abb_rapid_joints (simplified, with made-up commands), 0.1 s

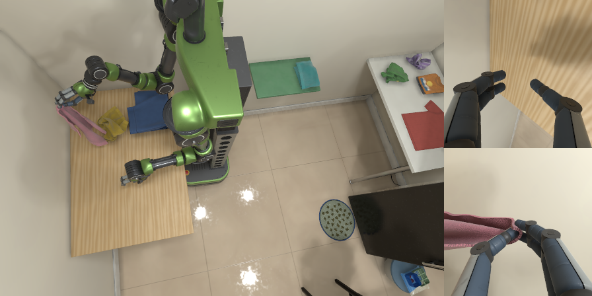R joints -16 13 128 8 -98 -8, 622 -23 546, 88 46 -12, 11 6 99, 0, tips 0 -7 145, 12 3 146, -12 4 147. L joints 12 -16 119 0 -105 -5, 434 290 211, 61 8 -79, -78 -11 -62, 40, tips 0 29 146, 12 -28 147, -12 -28 147. Torso joints 818. Base. Camera 75 533 1524, -12 -27 -95, -99 14 9
T_ROB_R: MoveAbsJ [-15.6,12.6,128.2,8.5,-98.2,-7.8], v10, fine, tool0;
T_ROB_R: g_MoveTo 0.0;
T_ROB_R: Set_thumb [0.0,-7.2,145.2];
T_ROB_R: Set_index [11.5,2.9,146.4];
T_ROB_R: Set_middle [-11.5,4.3,147.2];
T_ROB_L: MoveAbsJ [12.3,-15.7,119.1,0.0,-105.1,-4.7], v10, fine, tool0;
T_ROB_L: g_MoveTo 40.3;
T_ROB_L: Set_thumb [0.0,29.2,145.6];
T_ROB_L: Set_index [11.5,-28.2,146.6];
T_ROB_L: Set_middle [-11.5,-28.1,146.5];
Set_torso [817.6];
Set_base [0.0,0.0,0.0];

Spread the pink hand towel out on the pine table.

T_ROB_R: MoveAbsJ [-16.1,12.6,128.5,8.0,-98.2,-7.6], v20, fine, tool0;
T_ROB_R: g_MoveTo 0.5;
T_ROB_R: Set_thumb [0.0,24.3,124.4];
T_ROB_R: Set_index [11.5,-20.8,132.1];
T_ROB_R: Set_middle [-11.5,-22.3,131.2];
T_ROB_L: MoveAbsJ [12.8,-15.8,119.2,0.2,-105.0,-5.2], v20, fine, tool0;
T_ROB_L: g_MoveTo 40.4;
T_ROB_L: Set_thumb [0.0,29.6,145.5];
T_ROB_L: Set_index [11.5,-28.3,146.6];
T_ROB_L: Set_middle [-11.5,-28.3,146.5];
Set_base [-4.0,8.0,0.1];
